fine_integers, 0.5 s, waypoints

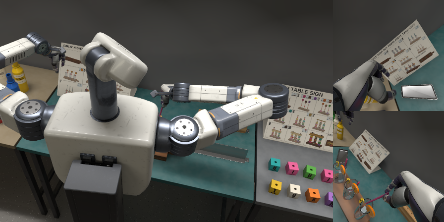R 447 -148 317, 11 14 -98, 95 28 15, 0, tips 16 36 124, 16 53 126, 6 44 67, -10 42 60, -22 41 54. L 622 362 313, 0 0 -100, -99 17 0, 27, tips 15 -18 124, 15 -76 126, 7 -44 74, -10 -40 66, -21 -39 59. Base. Camera -561 -174 1281, 71 1 -71, 8 -99 7
44668,-14779,31667,18638,25101,2841,0,1553,3573,12440,1646,5348,12572,615,4434,6733,-994,4187,5985,-2166,4054,5399,62184,36152,31340,20277,-23966,40,2723,1514,-1763,12397,1505,-7582,12554,667,-4390,7412,-988,-4026,6615,-2149,-3924,5921,0,0,0

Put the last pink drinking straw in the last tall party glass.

44725,-14781,23689,18649,25100,2845,0,1641,4056,12323,1745,4754,12473,616,4434,6696,-1002,4200,5949,-2140,4052,5402,62188,36137,31346,20276,-23966,43,2685,1523,-1734,12395,1510,-7640,12555,667,-4382,7339,-993,-4028,6630,-2128,-3925,5924,-4,-2,0
